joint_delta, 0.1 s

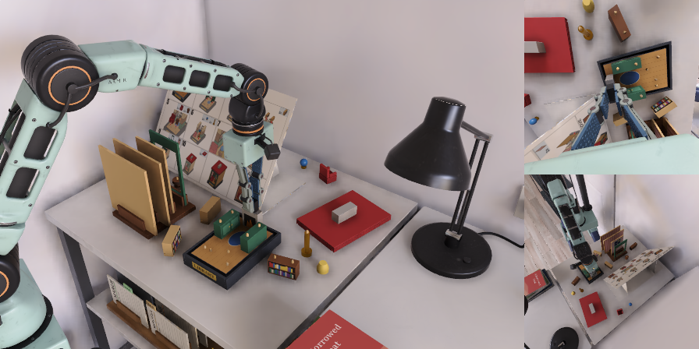R joints 14 27 14 88 -7 65 76, 554 -41 107, 1 0 -100, -97 -25 0, 14. Torso joints 184. Base. Camera 25 -810 817, 48 67 -57, 80 -60 -3

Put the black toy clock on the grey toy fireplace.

R500500500500500500500525
